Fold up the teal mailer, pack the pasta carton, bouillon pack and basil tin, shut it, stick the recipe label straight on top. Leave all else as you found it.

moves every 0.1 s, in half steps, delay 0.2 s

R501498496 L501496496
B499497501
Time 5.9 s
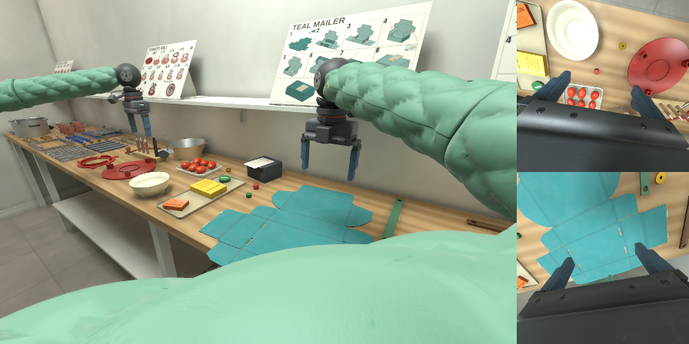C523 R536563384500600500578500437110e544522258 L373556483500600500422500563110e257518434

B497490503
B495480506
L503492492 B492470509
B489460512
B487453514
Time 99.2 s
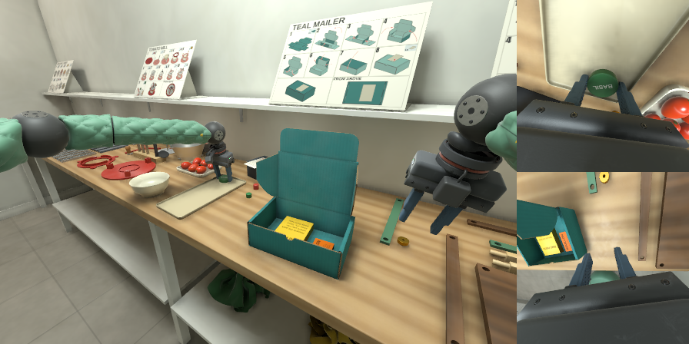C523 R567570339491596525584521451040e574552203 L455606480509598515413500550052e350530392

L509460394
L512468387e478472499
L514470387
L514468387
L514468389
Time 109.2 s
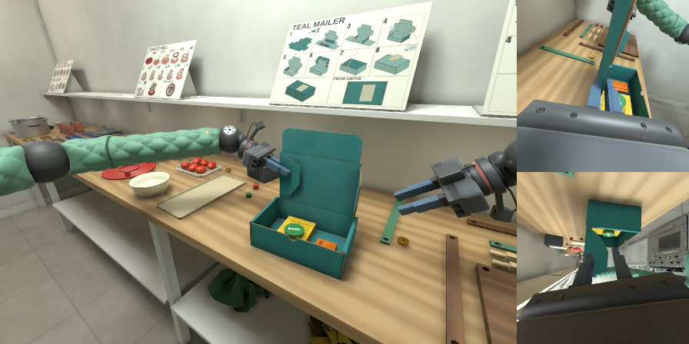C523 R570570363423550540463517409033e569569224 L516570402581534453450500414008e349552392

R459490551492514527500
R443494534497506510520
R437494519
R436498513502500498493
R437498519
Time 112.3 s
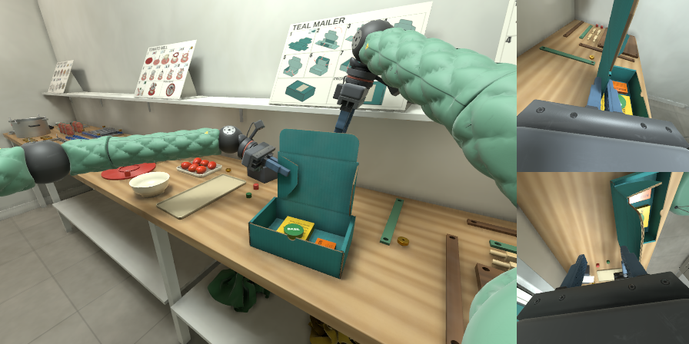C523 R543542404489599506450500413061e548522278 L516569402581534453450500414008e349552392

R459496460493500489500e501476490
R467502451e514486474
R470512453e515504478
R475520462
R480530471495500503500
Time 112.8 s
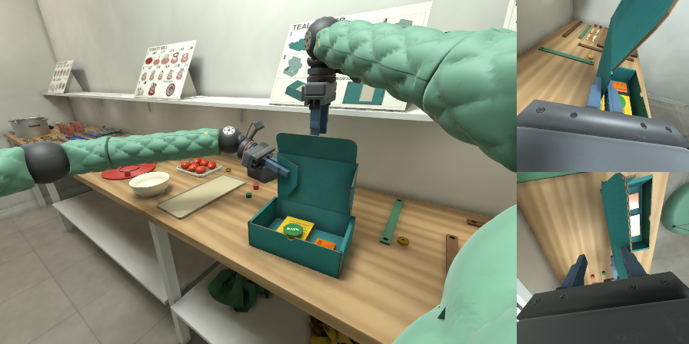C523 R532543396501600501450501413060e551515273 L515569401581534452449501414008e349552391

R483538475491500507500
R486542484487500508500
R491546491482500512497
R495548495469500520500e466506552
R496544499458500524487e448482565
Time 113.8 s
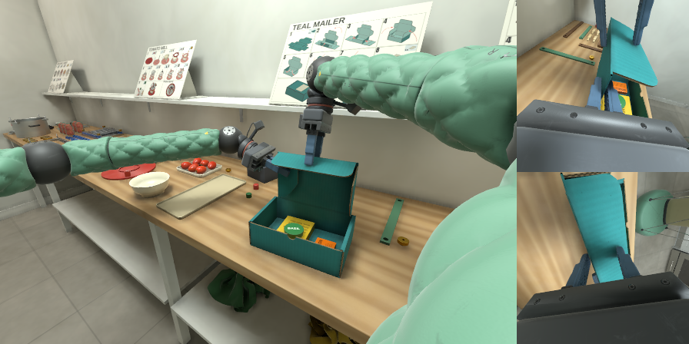C523 R528558389487596477452474416049e548512275 L515570401581534453449501414022e348552392

L446492525
L428494538e461508503
R497500495502500498500 L424500550501504504481e467500501
R490502484513500492500 L454522568507514525500
R486508472524500487500 L493544576513524548470
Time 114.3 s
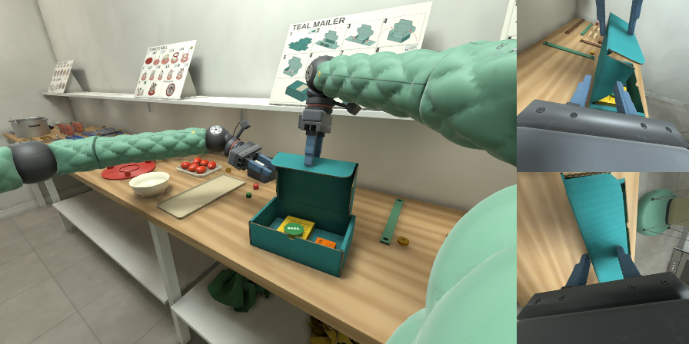C523 R528559389488597478452474416049e549512274 L501570409581535453450500414039e337551393

R483514461535500483500 L535552537514526557500
R480520455540500477500 L557558494513520552492
R476524452544500474500 L568560465508518544500
R472530454546500474500 L571556455505518539500
R475532460544500476500 L570550447499518534500
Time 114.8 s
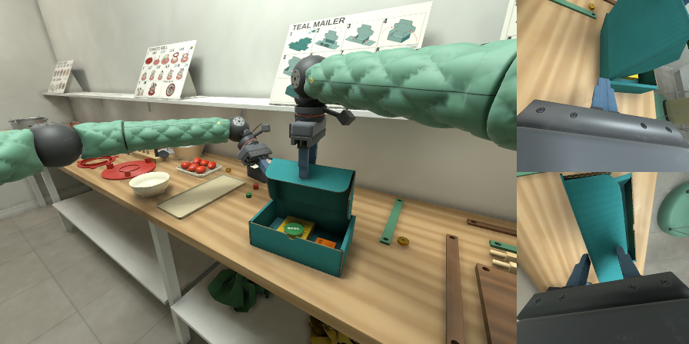C523 R522563379506600508450510414049e560511255 L509585416548568444437483424000e369539388

R477534464542498476500e526520445 L571546441496516530500
R478536469542498476500e521522454 L568544433495512522500
R480538473542500478497 L563538428496508512500
R483536479540500477500 L535522450499504506500
R486532484538500477500 L510508475
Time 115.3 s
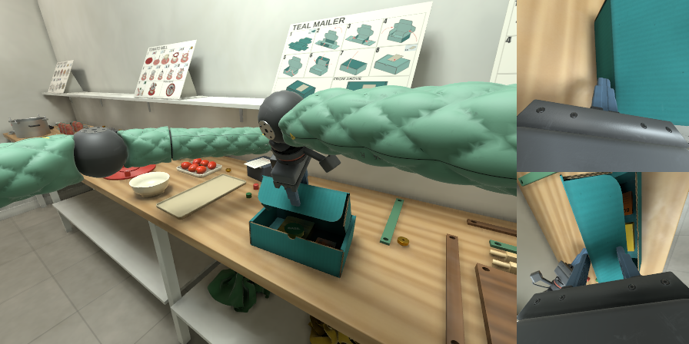C523 R517573370526585545457552426049e567515238 L528597401524574437434466434000e402543374

R488532488535500481500
R491530491531498482500
R495528491526498486500 L497500494
R495526493522500487500e504538501
R497524494518500490500e502530502
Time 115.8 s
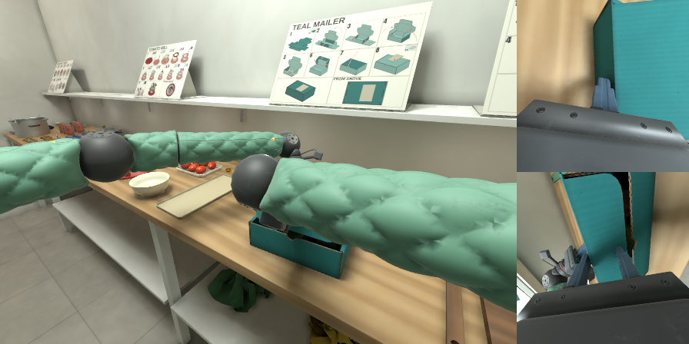C523 R515581366539562568469578446046e570525231 L529598398523574437434465434000e404543373

R497520495511500491500
R498512498
R498504500502500498500 L497498495
hold
R500498502
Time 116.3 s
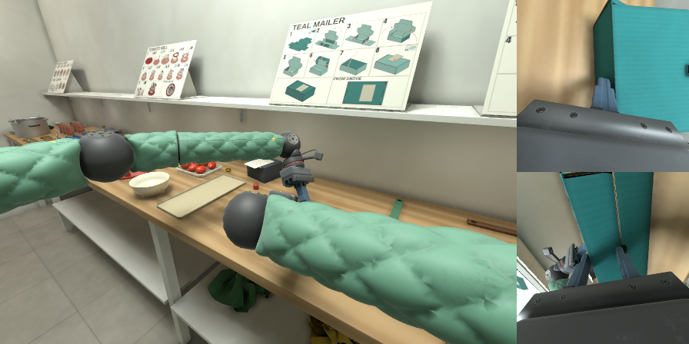C523 R514585365542554573474584453046e571529231 L529598398523574437434465434000e404543373

R500498502498500502503
R498498500478500511500
R497498495456502522500
R493494491447502529500
R490496486445500533500e488464529
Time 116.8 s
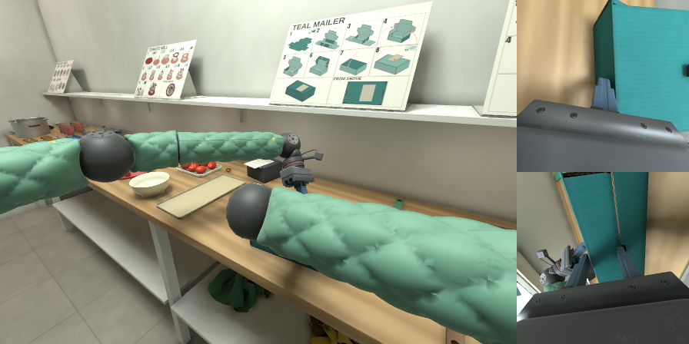C523 R514586365537568563467573441050e570525232 L529598398523574437434465434000e404543373

R488504484443500532500e487474537
R488514484447500531503e486492544
R490524488456500526500e488506543
R493528491467500520500
R495532493480500511500
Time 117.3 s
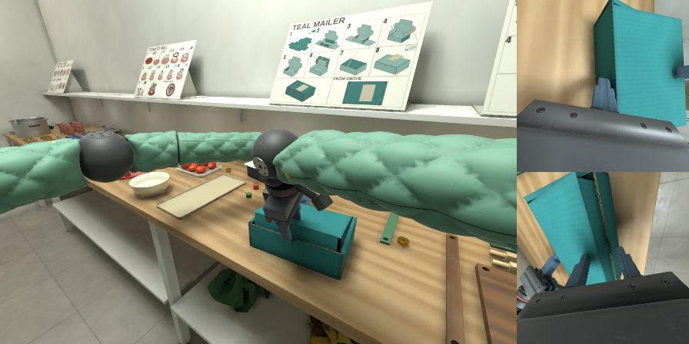C523 R512588361514596524452528417053e567519239 L529598398523574437433465434000e404543373

R496530497492500503500
R498518500
hold
hold
hold
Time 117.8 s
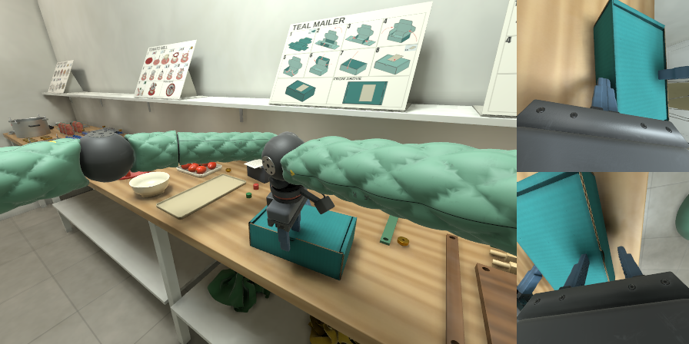C523 R512594361509598515451518415053e566521242 L529598397523574437434465434000e404543373

R498474500 L488478512
R501448504500500502486 L478460527502498498510
R512440512501500506500 L461450531511492495507
R526454516500500512500e500504502 L447454521519488495500e426458540
R533460521500500514487e502506498 L437452519525484493500e407438542
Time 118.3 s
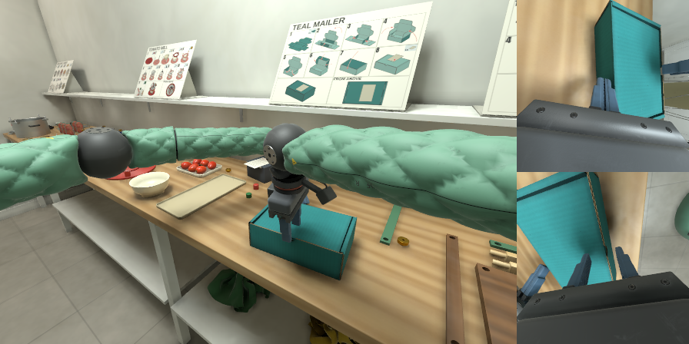C523 R513587362507599516451517415039e566519242 L526593402526576440435468431010e398539377

R543460524501498518500e503510496 L428446520530482490505e391428539
R555458526503498525487 L415440526534478489512e376426535
R567460526504498531500 L421438545540484489500e396428520
R572466522507498533487 L438444564546494490511
R576470521509496536500 L471454589551508493500
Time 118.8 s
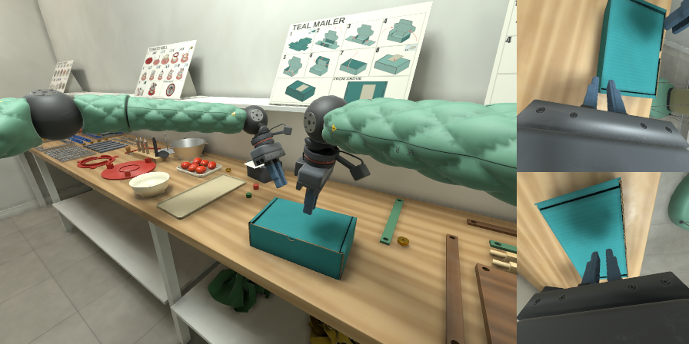C523 R527577368487598517449508414013e568521237 L507579410540586470445496416016e364516388

R574474520507496535500 L494464612555518496511
R552482515505498525500 L505466626557522498500
R517490506 L504466628557522498504e544494488
L476480614549516493500
L442498595538508485500
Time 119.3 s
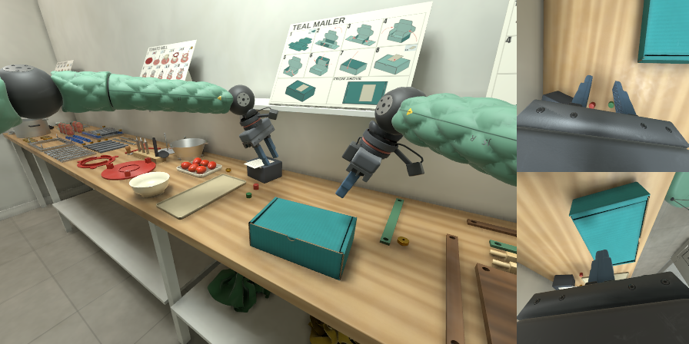C523 R542572373463591521450500413000e570528234 L505570439543590508435537433042e363507386

L416514583527502480500
L410522578523502477504
L411526574521500477500e419546517
R500500498 L415526571519500476500
L440524556517500480500
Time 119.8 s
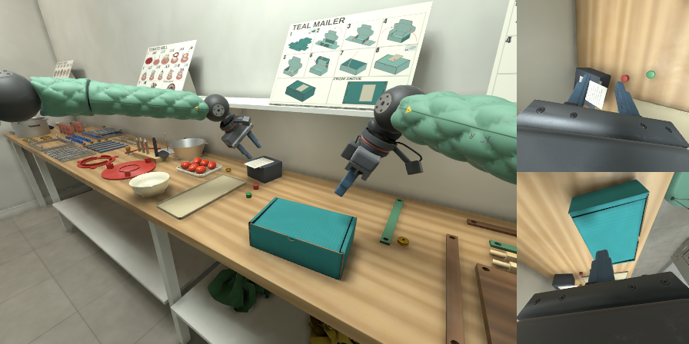C523 R541571373464591521450500413000e570527234 L485574462558576528442564449046e340511390

L470526538512500486500
L494516517507500493500
hold
hold
hold
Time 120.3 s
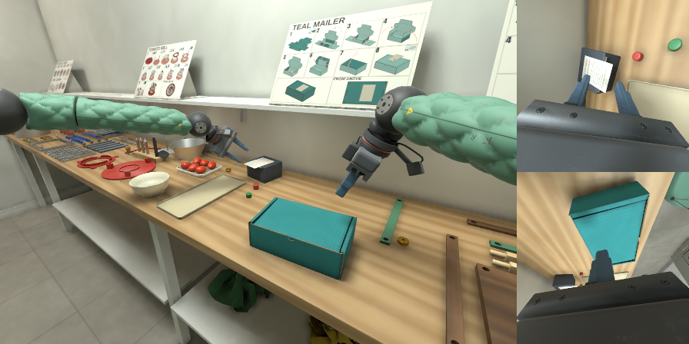C523 R542572373464591521450500413000e570528234 L478579472566566535449574456046e331518391

hold
hold
L505516521505500493500
L515536540510500489500
L526550542507500491500
L536542533
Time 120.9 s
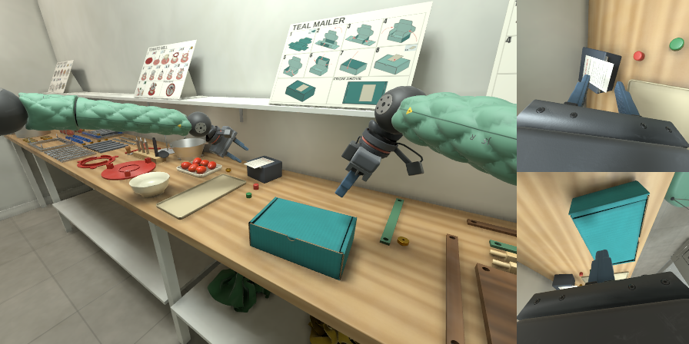C523 R542571372464591521450500413000e570528234 L479581474568564536451576458046e333523392

L530528518503498496500
L519514509
L506502503
L500498498500500500500
hold
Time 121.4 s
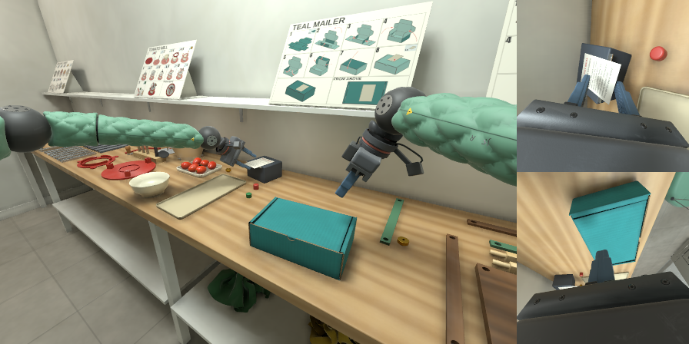C523 R542572373464591521450500413000e570528234 L486590481570560538454579459046e342531393

L496498497500500500460
L496496497500500500460
L496494497500500500460
L500492500502500498473
L504500501
